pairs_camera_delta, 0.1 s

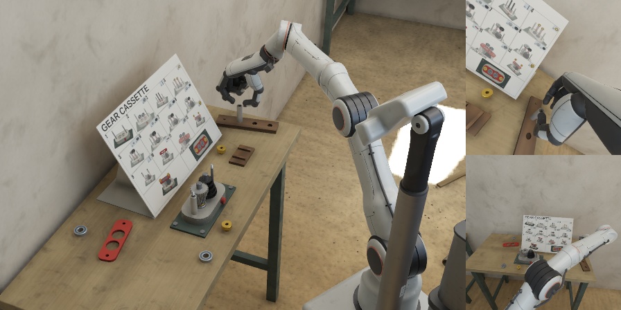R 20 -160 2097, -4 82 57, -92 -25 29, 12, tips 24 43 154, 25 90 157, 9 62 106, -14 57 94, -30 55 85. Base. Camera 1246, -1 -79 -62

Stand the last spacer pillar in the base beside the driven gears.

position x=-1 y=+1 z=-1 grip=-1 thumb thumb_x=+0 thumb_y=+0 thumb_z=+0 index index_x=+0 index_y=+0 index_z=+0 middle middle_x=+0 middle_y=+0 middle_z=+0 ring ring_x=+0 ring_y=+0 ring_z=+0 little little_x=+0 little_y=+0 little_z=+0 | base forward=+0 left=+0 turn_left=+0.0
